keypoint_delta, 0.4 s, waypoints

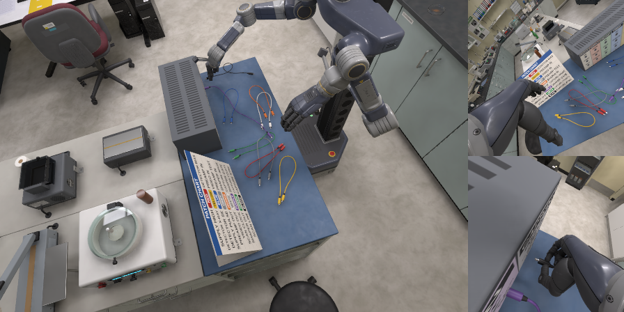R -276 1098 1078, -18 95 -25, -24 21 95, 1, tips 18 35 106, 19 56 108, 7 45 63, -10 43 55, -22 42 51. L 132 734 512, 0 100 0, 96 0 27, 96, tips 15 12 123, 21 -106 124, 4 -106 125, -13 -107 122, -28 -104 102. Base. Camera 1994, -11 88 46, 99 12 0

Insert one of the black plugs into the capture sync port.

R498501500498500504500498495t501507497i502492495m500500500r500500500l501499501 L500500500500500499500500499 B500500500
